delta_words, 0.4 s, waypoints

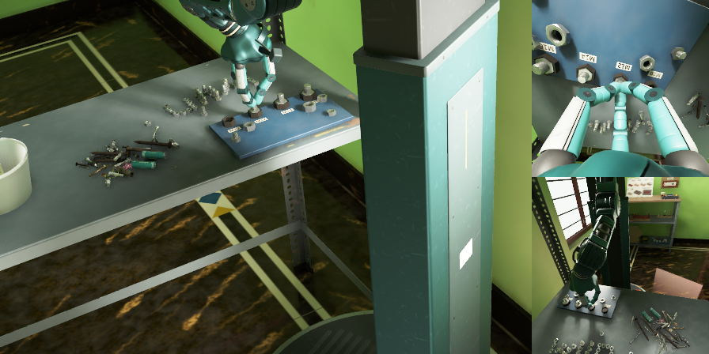R -125 816 1575, -1 100 0, -98 -1 -18, 0, tips 0 -7 153, 7 4 153, -7 4 152. Base. Camera 1566, -6 54 84, 99 12 0

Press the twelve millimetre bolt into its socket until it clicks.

R down 15 near 1 tipaway 0 open 66t500541463i454474442m545474443 B500500500
